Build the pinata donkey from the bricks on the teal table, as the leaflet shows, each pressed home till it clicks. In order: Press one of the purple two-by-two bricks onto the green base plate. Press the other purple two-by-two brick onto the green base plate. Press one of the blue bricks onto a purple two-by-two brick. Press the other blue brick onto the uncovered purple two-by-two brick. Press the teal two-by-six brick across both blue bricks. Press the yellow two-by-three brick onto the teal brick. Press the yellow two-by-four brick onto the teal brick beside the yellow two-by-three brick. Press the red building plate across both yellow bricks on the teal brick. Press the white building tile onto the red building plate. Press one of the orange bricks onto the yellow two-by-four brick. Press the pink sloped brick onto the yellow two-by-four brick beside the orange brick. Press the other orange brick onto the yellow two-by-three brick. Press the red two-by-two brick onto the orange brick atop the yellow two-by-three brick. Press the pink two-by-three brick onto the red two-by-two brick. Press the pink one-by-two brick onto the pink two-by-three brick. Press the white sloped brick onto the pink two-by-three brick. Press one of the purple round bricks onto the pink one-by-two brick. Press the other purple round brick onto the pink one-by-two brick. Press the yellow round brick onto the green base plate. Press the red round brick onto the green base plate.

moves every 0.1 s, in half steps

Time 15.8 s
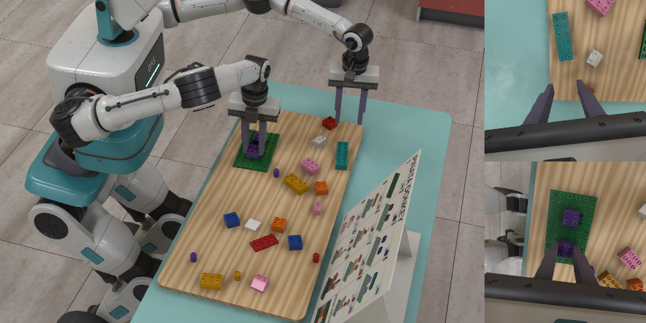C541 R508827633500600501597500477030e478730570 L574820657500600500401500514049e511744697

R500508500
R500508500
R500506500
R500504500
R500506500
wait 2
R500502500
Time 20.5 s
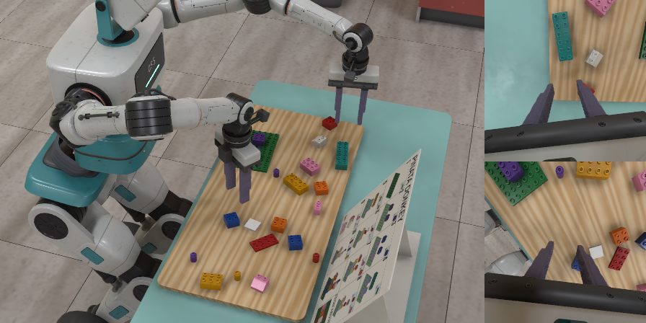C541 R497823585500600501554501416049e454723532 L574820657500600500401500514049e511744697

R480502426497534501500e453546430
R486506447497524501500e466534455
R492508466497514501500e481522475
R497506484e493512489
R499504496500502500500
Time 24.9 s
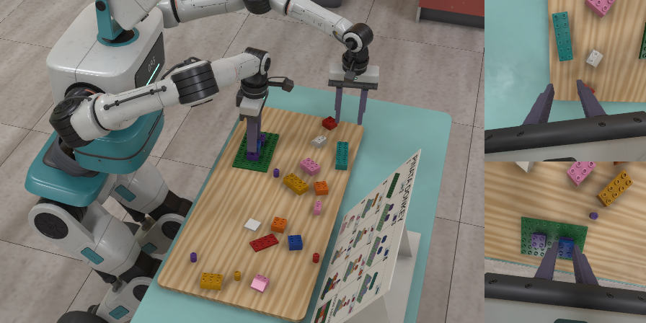C541 R508822633500600500476500403030e476727571 L574820657500600500401500514049e511744697

hold
hold
R498504499
R498508499
R498508499
R500506500
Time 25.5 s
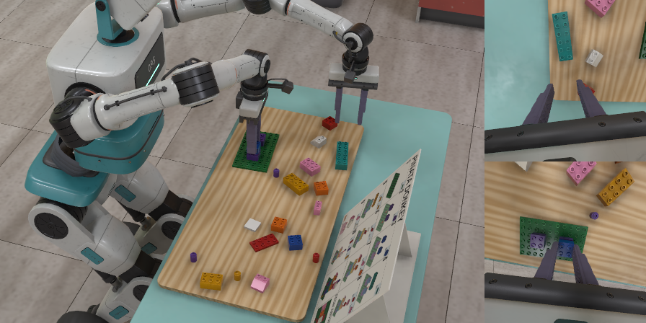C541 R508823632500600500476500403030e477727570 L574820657500600500401500514049e511744697

R500506500
R500506500
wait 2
R498510499
R497518497
R495522496
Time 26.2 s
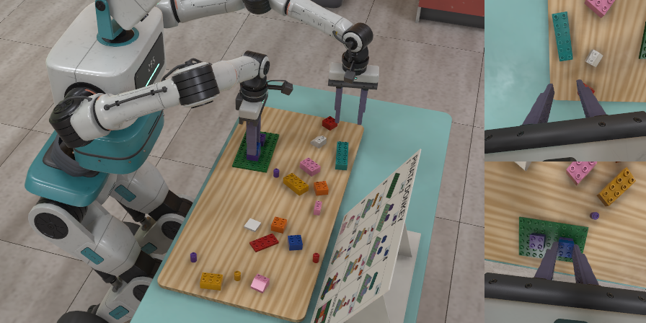C541 R508824632500600500476500403030e477728570 L574820657500600500401500514049e511744697

R496522494
R496524494
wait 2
R497512497
R498502499
R498498499
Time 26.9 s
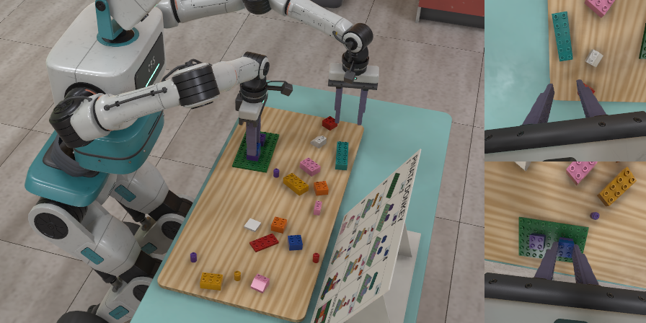C541 R508825632500600500476501403030e477728570 L574820657500600500401500514049e511744697

R498498499499500502510
hold
hold
hold
hold
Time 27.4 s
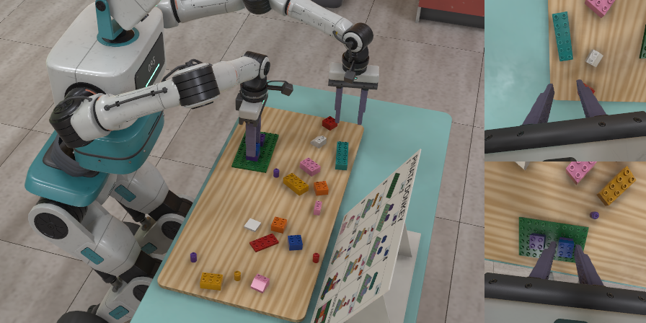C541 R508824632500600500476500403040e477728570 L574820657500600500401500514049e511744697

hold
R500498500
R500482500
R502464492
R512454462500496500500
R522456427500490500509
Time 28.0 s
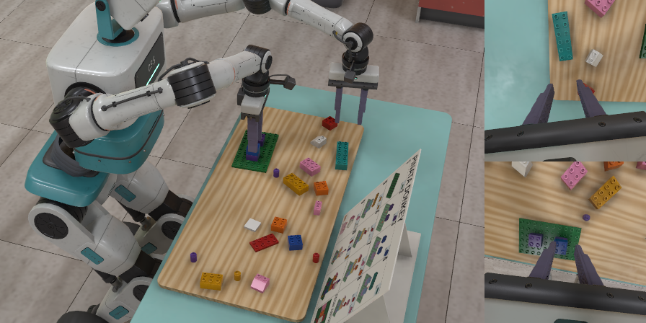C541 R510816627500600500478500402040e475725567 L574820657500600500401500514049e511744697

R528468402500488500500
R532482389500486500500
R534492383500486500500
R535498381499486502500
R535500381497486501500
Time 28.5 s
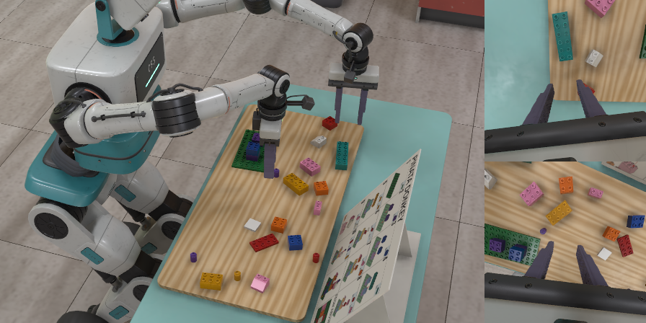C541 R519813596499600501491501400049e468727546 L574820657500600500401500514049e511744697

R537502382498486499500e475516448
R534506383500484500500e477518455
R534510383500484500500
R535516387498486499500
R532522395498488499500
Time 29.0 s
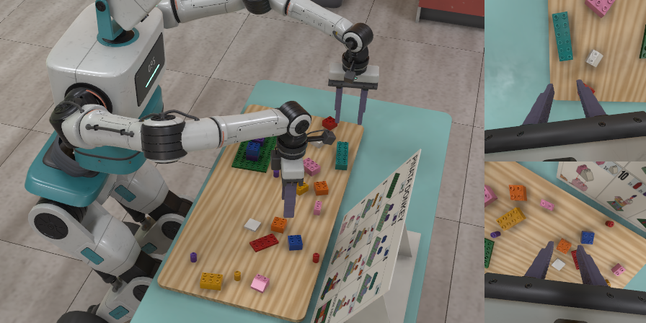C541 R529815565499600501505501400049e463734533 L574820657500600500401500514049e511744697

R525532416498490499500
R518538439498492499500
R511538466
R504530487
R501518498
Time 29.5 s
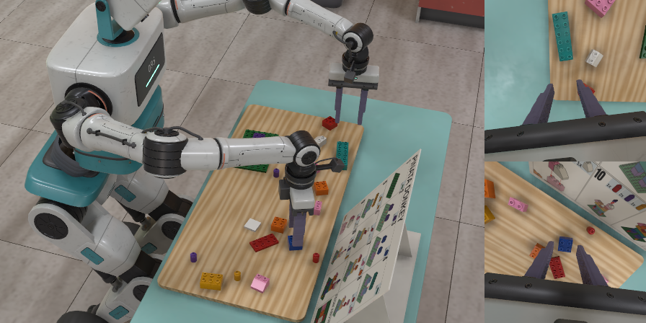C541 R532824553499600500509500400049e463741530 L574820657500600500401500514049e511744697

R499508502
hold
hold
hold
R502514501
R502528501
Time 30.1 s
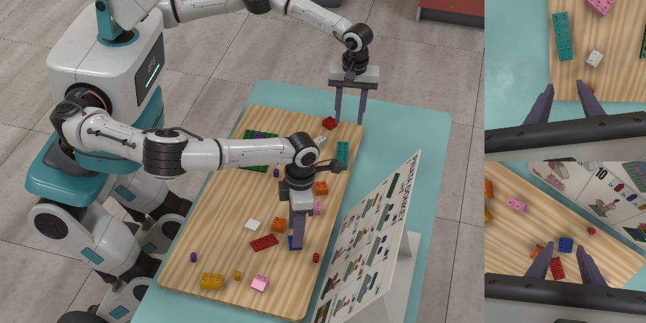C541 R533826553500600500509500400049e463742530 L574820657500600500401500514049e511744697

R500530500
R500522500
R500512500
hold
hold
R500500500500498500471
